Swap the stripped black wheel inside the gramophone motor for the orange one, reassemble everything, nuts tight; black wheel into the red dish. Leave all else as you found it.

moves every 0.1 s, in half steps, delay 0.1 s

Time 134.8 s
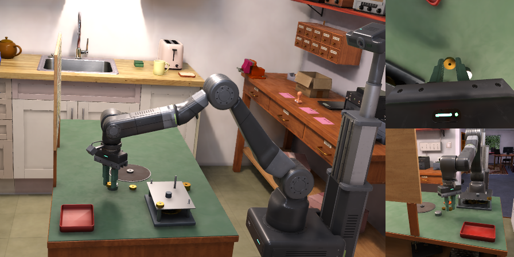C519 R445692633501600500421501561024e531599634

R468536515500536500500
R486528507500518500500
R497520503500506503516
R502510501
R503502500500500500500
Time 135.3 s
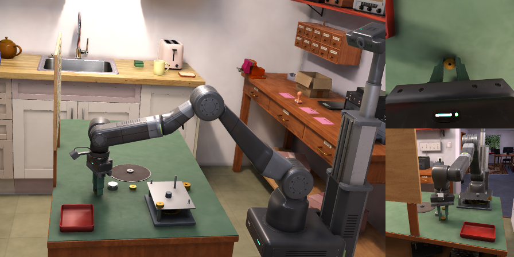C519 R436701637500600500445500583024e523609635

R501500498
hold
hold
hold
hold
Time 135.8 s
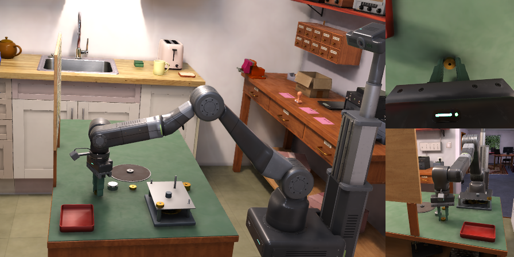C519 R436701637500600500445500583024e522609635

hold
hold
hold
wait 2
R502480501
R503464500500502500500
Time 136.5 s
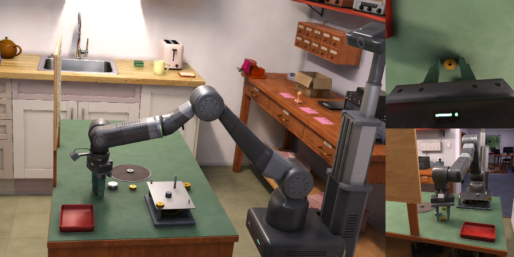C519 R436701637501600500445500583040e522609635

R512460492500516500500
R526464483500534500500
R542462470500556500500
R553462461500576500500
R558466455500584500500
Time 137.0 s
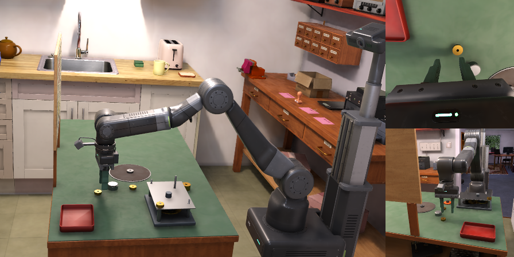C519 R443691632500600500475500597040e529602634

R558470455500588500500
R561474455500588500500
R561476455500588500500
R559476456500590500500
R559478456498590499500
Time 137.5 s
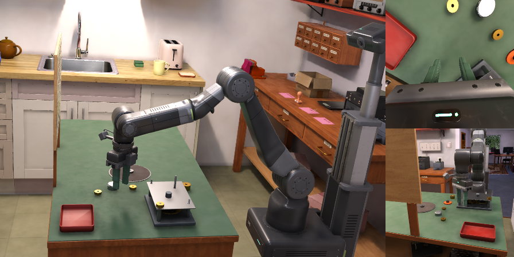C519 R459683619500600500556500583040e543590629

R559480456498588499500
R558480455500588500500
R558482455500588500500
R559484456500588500500
R561486458500590500500
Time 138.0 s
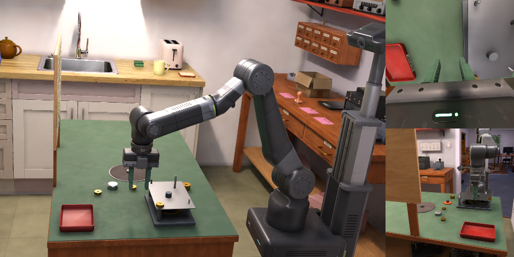C519 R475678607500600500599500513040e556582626

R559488456500588500500
R555494458499584502500
R551500463497578500500
R539506473498558499500
R524512484500536500500
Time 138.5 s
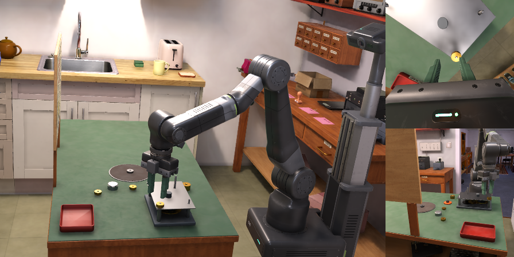C519 R490677596500600500579500439040e567577625

R512510492500518500500
hold
hold
hold
R502514501
R502530501
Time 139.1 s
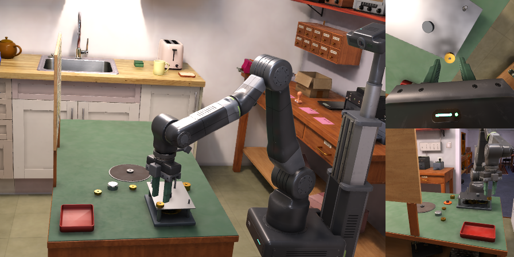C519 R492679594500600500572500430040e569577624

R502530501
R503522503
R503512503
hold
hold
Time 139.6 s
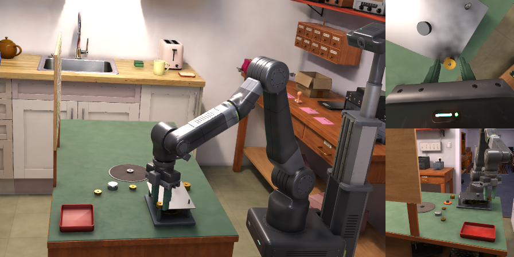C519 R492685594500600500572500430040e566578622

R502498501500500500470
hold
hold
hold
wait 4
R502498501500454500500
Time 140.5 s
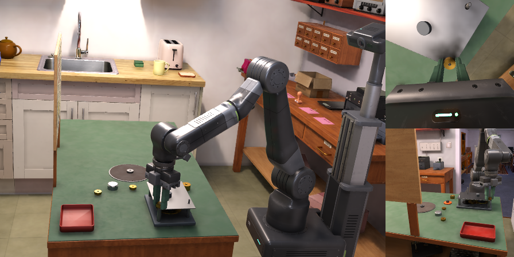C519 R492685594500600500572500430024e566578622

R502498501500408500500
R502498501500392500500
R502498501500392500500
R502498501500392500500
R502498501500392500500
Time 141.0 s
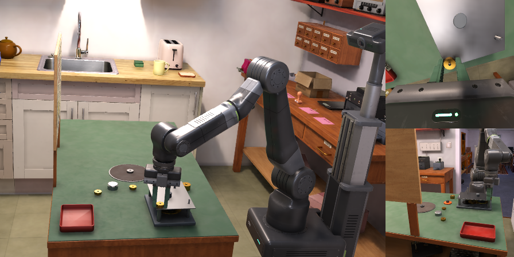C519 R492685594500600500600500509024e566578622

R502498501500392500500
R500498503500392500500
R500498503500392500500
R502498501500392500500
R502498501500392500500
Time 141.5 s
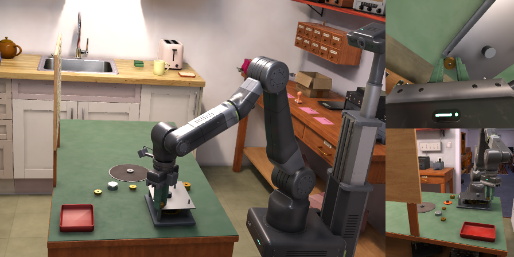C519 R492685594500600500542500591024e566578622

R502498501500390500500
R502498501500390500500
R502498501500392500500
R502498501500392500500
R500498500500392500500
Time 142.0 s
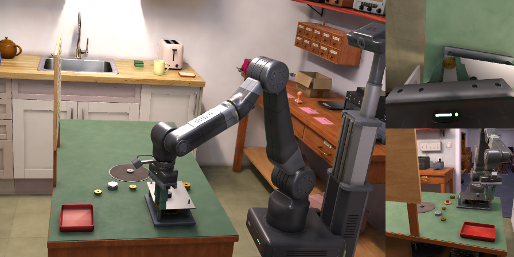C519 R492685594500600500443500582024e566578622

R500498500500392500500
R500498500500392500500
R502498501500392500500
R502498501500392500500
R502498501500392500500
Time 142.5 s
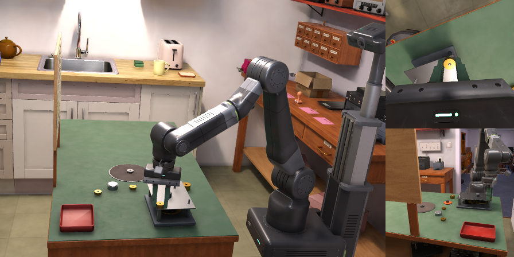C519 R492685594500600500400500493024e566578622

R502498501500392500500
R502498501500392500500
R502498501500392500500
R502498501500390500500
R502498501500390500500
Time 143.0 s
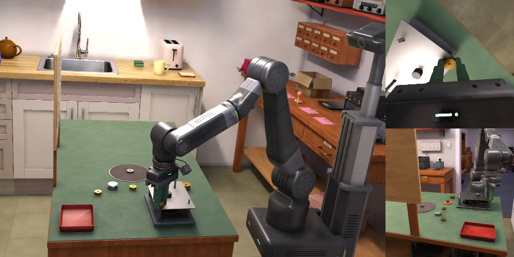C519 R492685594500600500456500410024e566578622

R502498501500392500500
R502498501500400500500
R502498501500438500500
hold
hold
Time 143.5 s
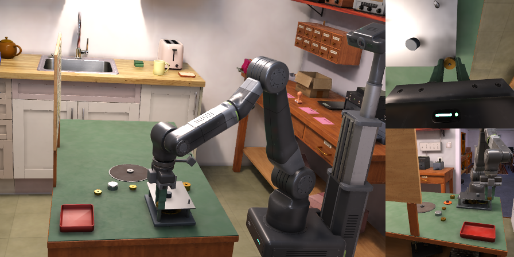C519 R492685594500600500533500406024e566578622

R502498501500500500500
R502498501500500500510
R502498501500500500509
hold
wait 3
R502498501500508500500
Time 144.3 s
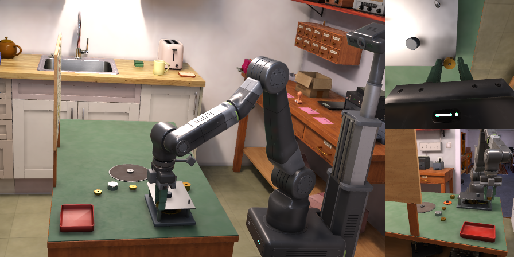C519 R492685594500600500533500406033e566578622

R502498501500546500500
R502498501500586500500
R502498501500604500500
R503498503500608500500
R503498503500608500500
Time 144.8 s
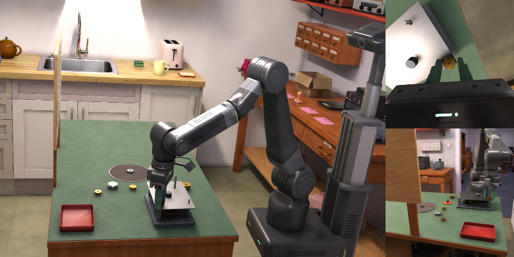C519 R492685594500600500469500405033e566578622

R502498501500608500500
R502500501502608501500
R502500501502608501500
R502498501500608500500
R502498501499608502500
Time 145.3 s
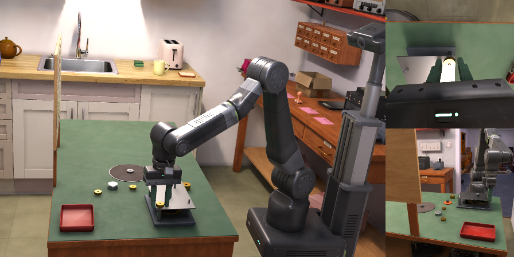C519 R492685594500600501402500479033e566578622

R503498503500608500500
R504498501500608500500
R502498501500608500500
R502498501500608500500
R502498501500608500500
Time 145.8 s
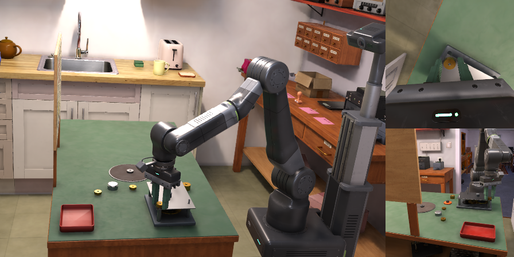C519 R492685594500600500432500573033e566578622

R502498501500608500500
R502498501499608502500
R502500501499608502500
R502500501500608500500
R502498501500610500500
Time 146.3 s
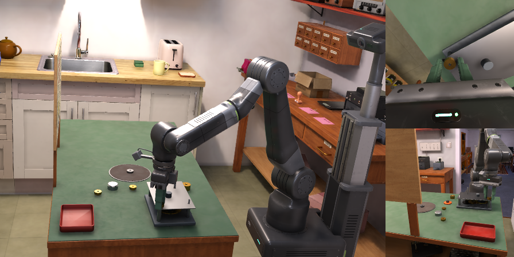C519 R492685594500600500529500596033e566578622

R502498501500610500500
R502498501500608500500
R502498501500608500500
R502498501499608502500
R503498503499608502500
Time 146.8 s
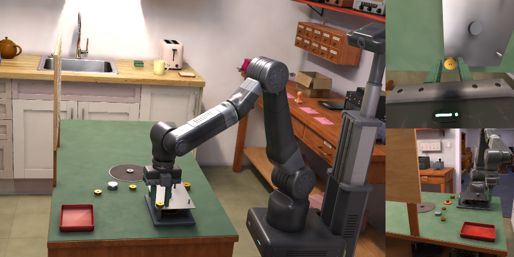C519 R492685594500600500597500523033e566578622

R503498503500608500500
R502498501500608500500
R502500501500600500500
R502500501500562500500
hold
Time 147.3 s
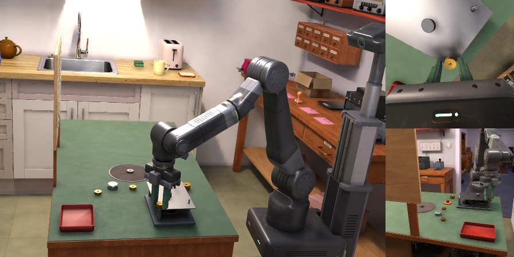C519 R492685594500600500574500433033e566578622

hold
R503498500500500500477
hold
R502498501
hold
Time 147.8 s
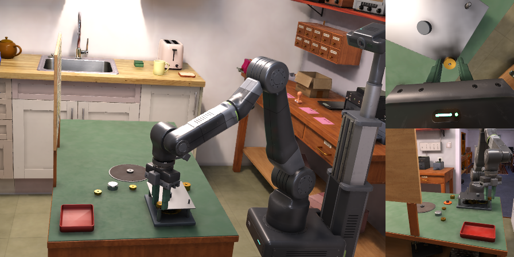C519 R492685594500600500572500430033e566578622

hold
hold
R502498501500492500500
R502498501499454502500
R502498501499412502500
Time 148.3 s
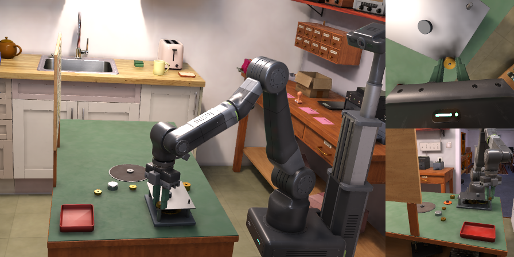C519 R492685594500600500577500436024e566578622

R500498503500396500500
R500498503500392500500
R500498503500392500500
R500498503500392500500
R500498503500392500500
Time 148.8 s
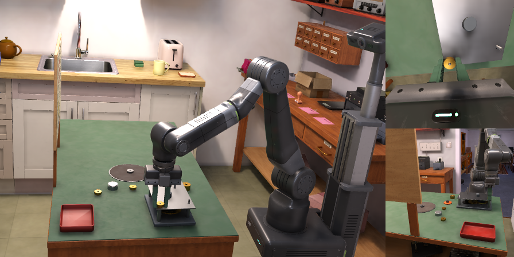C519 R492685594500600500595500530024e566578622

R500498503500392500500
R500498503500392500500
R500498503500392500500
R499498502500392500500
R499498502500392500500
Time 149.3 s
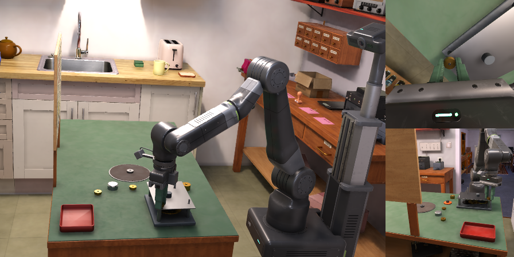C519 R492685594500600500523500597024e566578622

R499498502500392500500
R499498502500390500500
R499498502500390500500
R499498502500392500500
R499498502500392500500
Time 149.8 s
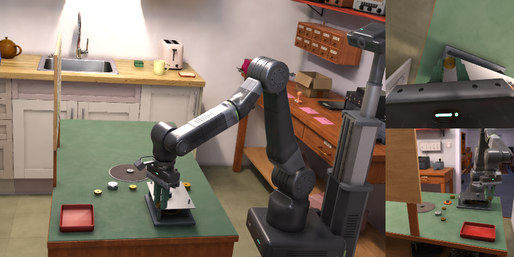C519 R492685594500600500427500569024e566578622

R500498500500392500500
R500498500500392500500
R500498500500392500500
R500498500500392500500
R500498500500392500500
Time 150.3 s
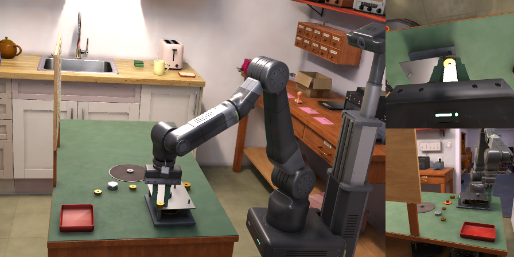C519 R492685594500600500404500472024e566578622

R500498500500392500500
R502498501500392500500
R502498501500392500500
R502498501500392500500
R502498501500392500500
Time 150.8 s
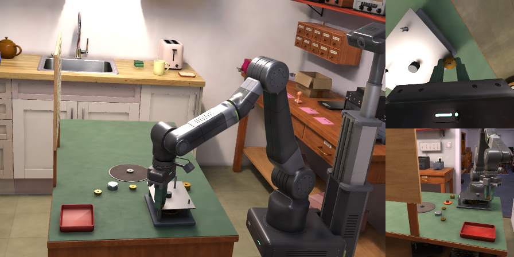C519 R492685594500600500475500403024e566578622

R502498501500398500500
R502498501500438500500
R502498501500480500500
R502498501500496500500
hold
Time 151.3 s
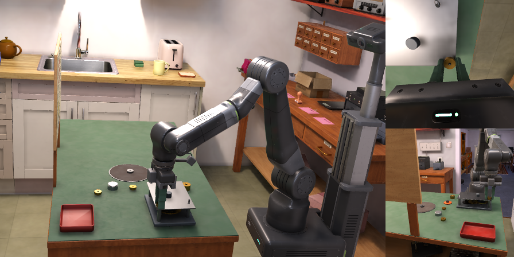C519 R492685594500600500533500406024e566578622

hold
R502498501500500500510
R502498501500500500509
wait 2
R503498503500508500500
R503498503500546500500
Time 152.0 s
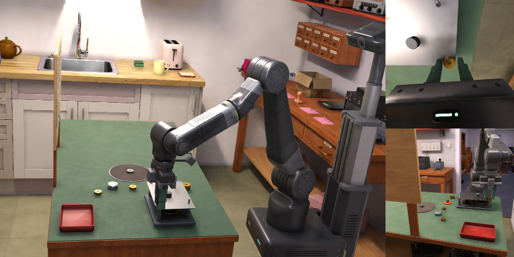C519 R492685594500600500533500406033e566578622

R502498501500588500500
R502498501500606500500
R502500501500608500500
R503500503500608500500
R502498501500608500500
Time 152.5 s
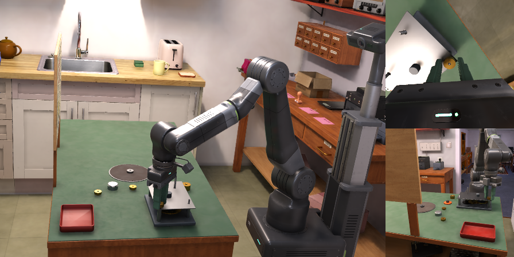C519 R492685594500600500450500414033e566578622

R502498501500608500500
R502498501500608500500
R502498501500608500500
R502498501500608500500
R504498501500608500500
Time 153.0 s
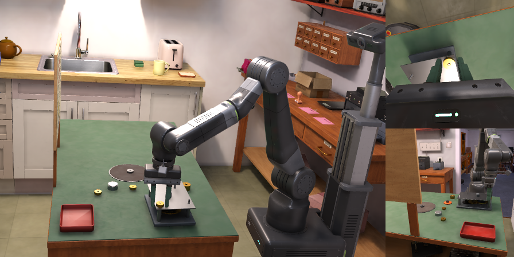C519 R492685594500600500400500500033e566578622

R504498501500608500500
R502498501500608500500
R502500501500608500500
R502500501500608500500
R502498501500608500500
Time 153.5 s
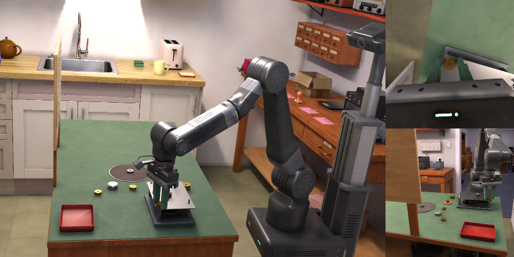C519 R492685594500600500449500586033e566578622

R502498501500608500500
R502498501500608500500
R502498501499608502500
R502498501499608502500
R503498503500608500500
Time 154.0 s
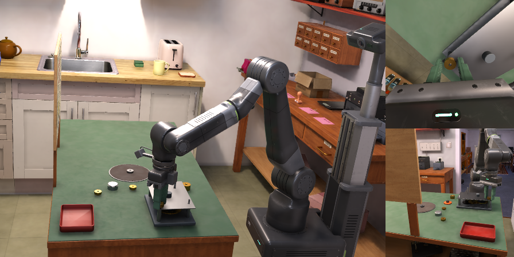C519 R492685594500600500548500588033e566578622

R502498501500608500500
R502498501500608500500
R502498501500608500500
R502500501499608502500
R502500501499608502500
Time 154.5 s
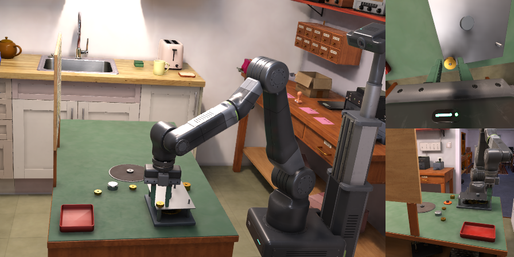C519 R492685594500600500600500503033e566578622

R503498503500608500500
R502498501500602500500
R502498501500562500500
R502498501500520500500
hold
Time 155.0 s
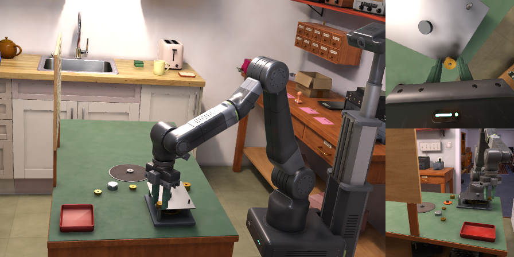C519 R492685594500600500572500431033e566578622

R502498501500500500477
hold
hold
hold
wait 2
R502498501500492500500
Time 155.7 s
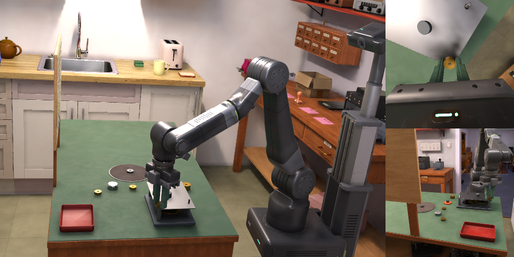C519 R492685594500600500572500430024e566578622

R502498501500454500500
R502498501499414502500
R502498501499396502500
R500498503500392500500
R500498503500392500500
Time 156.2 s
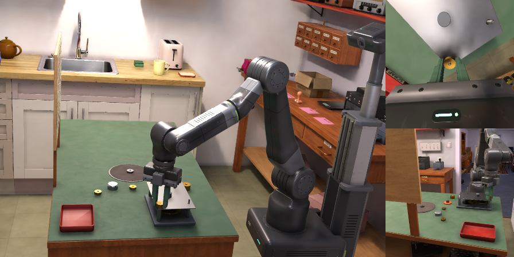C519 R492685594500600500598500478024e566578622

R500498503500392500500
R500498503500392500500
R500496503500392500500
R500496503500390500500
R500496503500390500500
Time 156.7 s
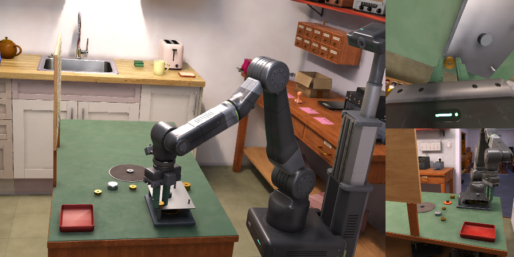C519 R492685594500600500568500573024e566578622

R499496502500392500500
R499496502500392500500
R499496502500392500500
R499496502500392500500
R499496502500392500500
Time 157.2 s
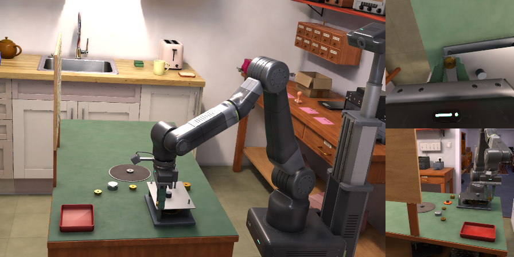C519 R492685594500600500471500596024e566578622

R499494502500392500500
R500494500500392500500
R500494500500392500500
R500494500498392499500
R500494500498392499500
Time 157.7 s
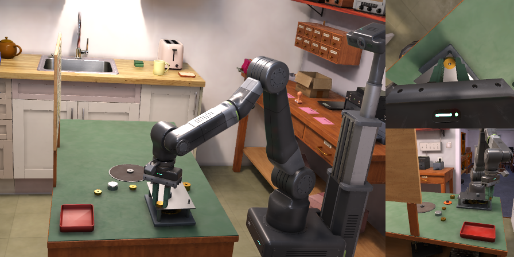C519 R492685594500600501403500524024e566578622

R500494500500392500500
R500494500500390500500
R500494500498390499500
R502492501500392500500
R502492501500392500500
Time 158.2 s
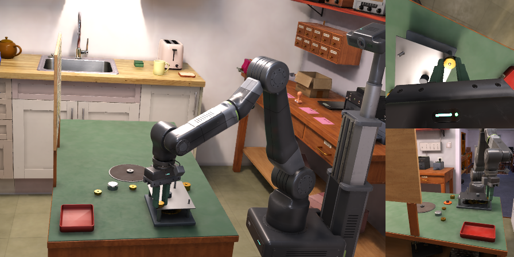C519 R492685594500600500431500428024e566578622

R502492501500392500500
R502492501500392500500
R502492501500400500500
R502492501500438500500
R502492501500478500500
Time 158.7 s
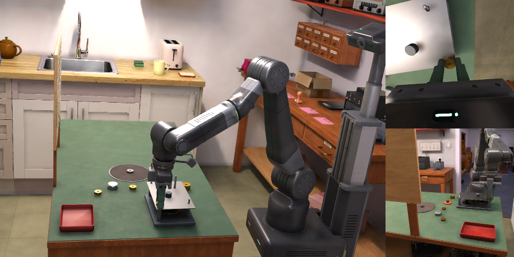C519 R492685594500600500524500403024e566578622

hold
hold
R502498501
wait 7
R502498501500500500510
R502498501500500500509
hold
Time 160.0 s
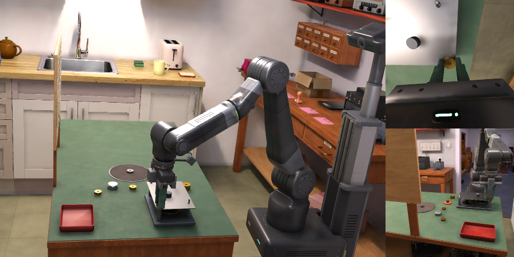C519 R492685594500600500534500406024e566578622

hold
hold
R503498503500530500500
R503494503500574500500
R503494503500600500500
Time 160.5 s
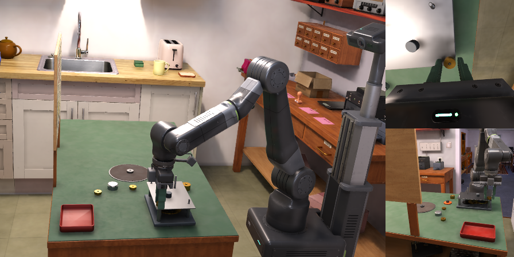C519 R492684594500600500517500401033e566578622

R502496501500606500500
R502498501500608500500
R502500501500608500500
R502500501500608500500
R502500501500608500500
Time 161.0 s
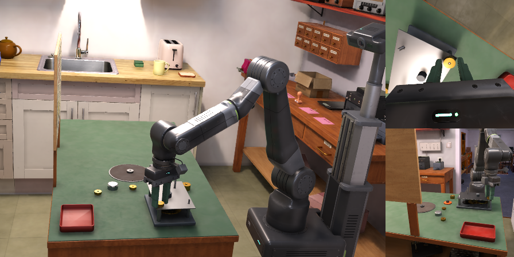C519 R492684594500600500425501434033e566578622

R502498501502608501500
R503498503502608501500
R504498501500608500500
R502500501500608500500
R502500501500608500500
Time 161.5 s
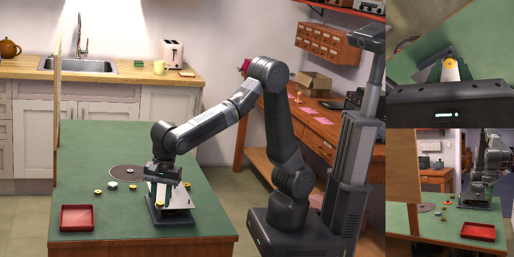C519 R492684594500600500405500532033e566578622

R502498501499608502500
R502498501499610502500
R502498501500610500500
R502500501500608500500
R502500501500608500500
